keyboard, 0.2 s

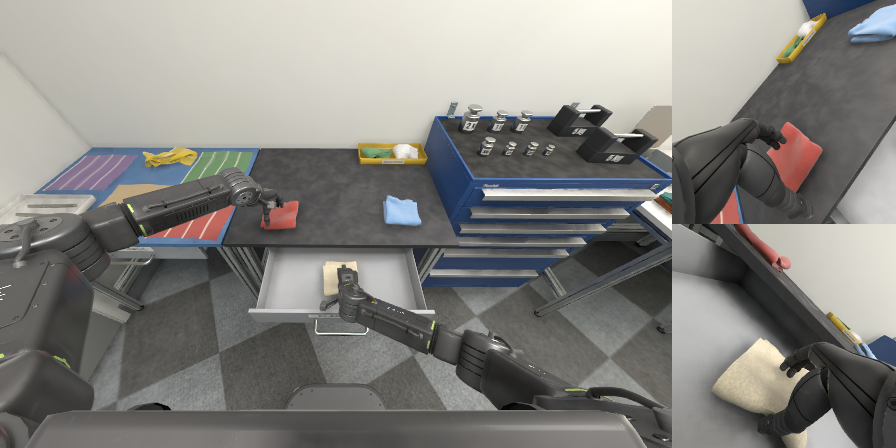R 23 728 341, -1 98 21, -7 -21 98, 61, tips 13 2 104, 20 76 106, 5 75 106, -9 34 55, -19 34 47. L -197 525 481, -1 100 -5, -25 -5 -97, 74, tips 13 4 104, 20 -83 106, 5 -83 106, -8 -34 55, -18 -33 50. Base. Head 0 50. Camera 1448, 0 77 64, 100 0 0

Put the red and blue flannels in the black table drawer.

R> r1 s2 k1 x1 little 0 0 1
